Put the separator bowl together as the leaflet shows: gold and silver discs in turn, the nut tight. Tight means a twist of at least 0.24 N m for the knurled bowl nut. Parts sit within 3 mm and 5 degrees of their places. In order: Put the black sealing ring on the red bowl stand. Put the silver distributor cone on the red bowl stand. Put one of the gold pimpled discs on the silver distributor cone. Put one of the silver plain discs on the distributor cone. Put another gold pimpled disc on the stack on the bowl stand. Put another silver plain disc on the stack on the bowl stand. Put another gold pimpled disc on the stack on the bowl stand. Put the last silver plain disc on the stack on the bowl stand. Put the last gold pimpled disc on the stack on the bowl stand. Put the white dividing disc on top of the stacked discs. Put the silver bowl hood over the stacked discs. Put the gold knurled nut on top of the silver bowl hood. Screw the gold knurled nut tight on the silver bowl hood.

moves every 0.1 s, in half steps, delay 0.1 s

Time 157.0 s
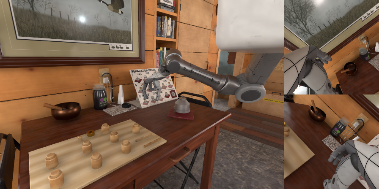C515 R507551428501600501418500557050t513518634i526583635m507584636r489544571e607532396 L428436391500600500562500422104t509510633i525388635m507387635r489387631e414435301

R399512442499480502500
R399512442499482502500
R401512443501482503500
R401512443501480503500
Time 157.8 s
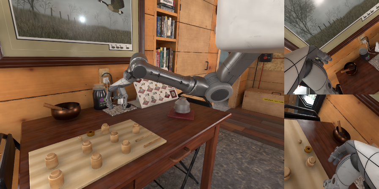C515 R465556405501600500405500532050t513518634i526583635m507584636r489544571e572527396 L428436391500600500562500422104t509510633i525388635m507387635r489387631e414435301

R403518447499482502500e416448520
R414528452501484503500e422466492
R429540459501484503500
R455544474498490503500
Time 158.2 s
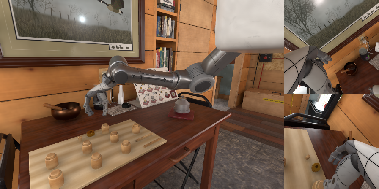C515 R446561395501600501402501520050t513518634i526583635m507584636r489544571e556520396 L428436391500600500562500422104t509510633i525388635m507387635r489387631e414435301

R481540488498496503500
R498526499
hold
hold
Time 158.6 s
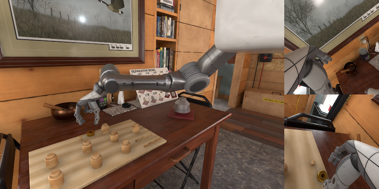C515 R441567392500600500401500517050t513518634i526583635m507584636r489544571e554520394 L428436391500600500562500422104t509510633i525388635m507387635r489387631e414435302

hold
hold
hold
hold
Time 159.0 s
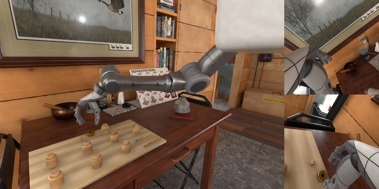C515 R441567392500600500401500517050t513518634i526583635m507584636r489544571e554520394 L428436391500600500562500422104t509510633i525388635m507387635r489387631e414435301

R506500502
hold
hold
hold
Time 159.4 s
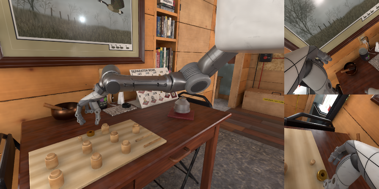C515 R441567393500600500401500517050t513518634i526583635m507584636r489544571e555521394 L428436391500600500562500422104t509510633i525388635m507387635r489387631e414435301

R501520498t500502500i500498500m500497499
R503536499t500501500i500499500m500499499
R503548499t500507499i500497500m500496499r500500499
R503548499t500501500i500499500m500499500r500500501
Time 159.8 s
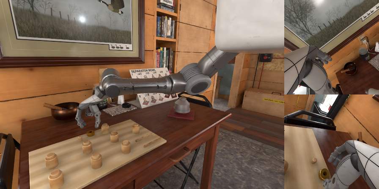C515 R441573393500600500401500517046t514520634i526582635m507582635r489544571e555522392 L428436391500600500562500422104t509510633i525388635m507387635r489387631e414435301

R503542499t500502500i500499500r500500501
R503532499t500508499i499495499m500496499r500500499
R503518499t500501500i500499500m500500501r500500499
Rt500506499i500496500m500497500r500500498
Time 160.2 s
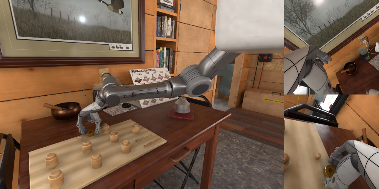C515 R441580393500600500401500517036t515526633i525578635m507579634r489544571e554523389 L428436391500600500562500422104t509510633i525388635m507387635r489387631e414435301

R503502499t499496501i500501501m500501501r500500501
Ri500501500
Rt500499501i500499500m500499500
Rt501504500i500495500m500495500
Rt501508500i500491500m500491500
Rt502511500i500489500m500489500
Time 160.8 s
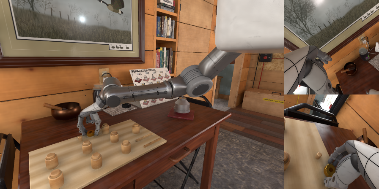C515 R441580392500600500401500517035t514524634i525575635m507576635r489544571e554523389 L428436391500600500562500422104t509510633i525388635m507387635r489387631e414435301

Rt500505499i500498499m500498499
Rt501513497i499496499m500497498r500500497
Rt502521493i499493497m500494496
Rt502522494m500492497r500500497
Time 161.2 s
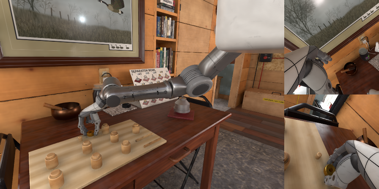C515 R441580392500600500401500517028t515528634i526572635m507573635r489544570e554523389 L428436391500600500562500422104t509510633i525388635m507387635r489387631e414435301

Rt502521494i499489497m500489497r500500497
Rt501520494i498489497r500500497
Rt501520494m499489496r500500497
Rt501520494r500500497
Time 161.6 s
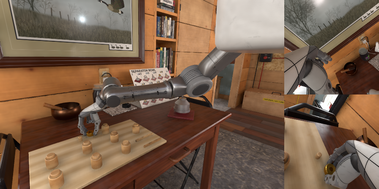C515 R441580393500600500401500517026t515530634i526571635m507572635r489544566e554523389 L428436391500600500562500422104t509510633i525388635m507387635r489387631e414435301

Rt501520494r500501497
R503496499t501520494r500501497
R503476499t501520494r500501497
R502452501t501520494r500501498
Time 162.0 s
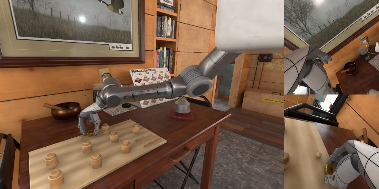C515 R442580392500600500401500517026t515530634i526571635m506572635r489545562e555523390 L428436391500600500562500422104t509510633i525388635m507387635r489387631e414435301

R502432501t501520494
R504424500500498500500t501520494r500502499
R521430509500490500500t501520494e510476547
R541442521500482500500t501520494
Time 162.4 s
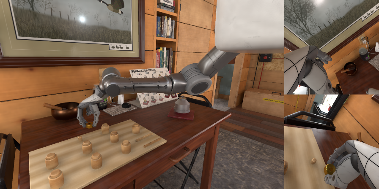C515 R442566393499600500401499516026t515530634i526571635m506572635r489546560e556520396 L428436391500600500562500422104t509510633i525388635m507387635r489387631e414435301

R569458537500474500500t501520494
R590468548498470499500t501520494
R603478554498468499500t501520494
R605482555498464499500t501520494
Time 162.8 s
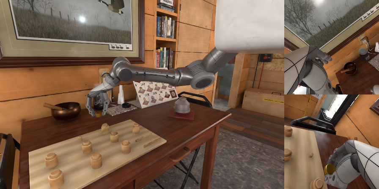C515 R456558400499600501400499498026t515530634i526571635m506572635r489547560e572517410 L428436391500600500562500422104t509510633i525388635m507387635r489387631e414435302

R604482557498462499500t501520494
R604482557498462499500t500520494
R604482557499462497500t500520494
R605482555498462499500t500520494
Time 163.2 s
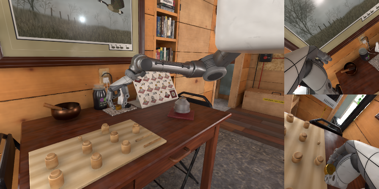C515 R477554412499600501404499473026t515530634i526571635m506572635r489547560e591508423 L428436391500600500562500422104t509510633i525388635m507387635r489387631e414435301

R604482557498462499500t500520494
R606484556497464498500t500520494
R604482557497464498500t500520494
R604482557498462499500t500520494
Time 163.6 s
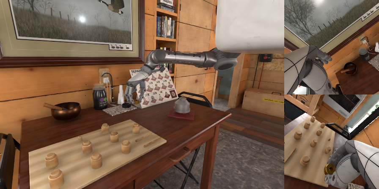C515 R498550423499600500414499449026t515530634i526571635m506572635r489547560e607496431 L428436391500600500562500422104t509510633i525388635m507387635r489387631e414435301

R604482557499462497500t500520494
R603482554499462497500t500520494
R602482556498462499500t500520494
R604482557498462499500t500520494m501490497
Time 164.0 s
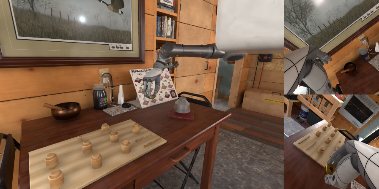C515 R518547434499600501431500428026t515530634i526571635m506572635r489547560e619487434 L428436391500600500562500422104t509510633i525388635m507387635r489387631e414435301

R604482557498462499500t500520494
R603484554499462497500t499520494
R603486554499464497500t499520494
R603490554499464497500t499520494m499490496
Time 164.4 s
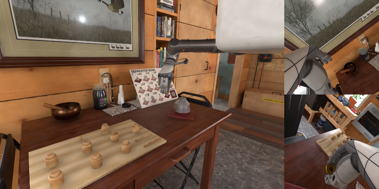C515 R539543446499600500452500412026t515530634i526571635m507573635r489547560e628480434 L428436391500600500562500422104t509510633i525388635m507387635r489387631e414435301

R599494554499466497500t499520494
R590498548499470497500t499520494
R570506535501476498500t499520494e504482505
R547512523501480498500t499520494
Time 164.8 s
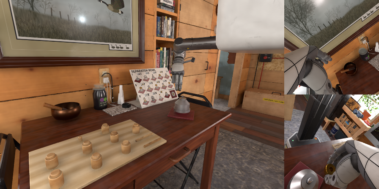C515 R558542456499600500473499404026t515530634i526571635m507572635r489547560e632476434 L428436391500600500562500422104t509510633i525388635m507387635r489387631e414435301

R524510511t499520494
Rt499520494
R501500498t499520494
Rt499520494
